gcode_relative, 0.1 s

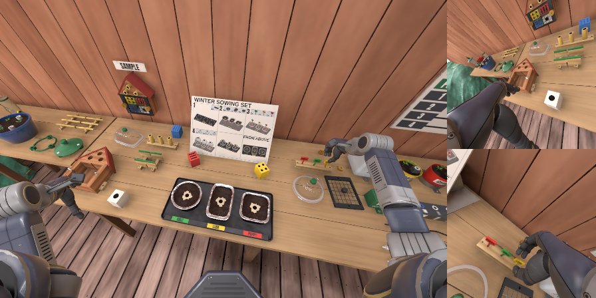R 588 -473 948, 0 0 -100, 99 -15 0, 22, tips 15 28 124, 24 65 125, 6 65 125, -10 40 66, -21 39 60. L 361 479 1013, 0 0 -100, -83 -57 0, 96, tips 15 20 119, 21 -112 121, 4 -114 121, -13 -115 117, -29 -112 97. Base. Head 0 49. Camera 111 -1 1549, 66 0 -75, 0 -100 0

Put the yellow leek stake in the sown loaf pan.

T1 G91 G1 X3.2 Y-16.0 Z0.2 A0.0 B0.4 C-0.6 S22.5
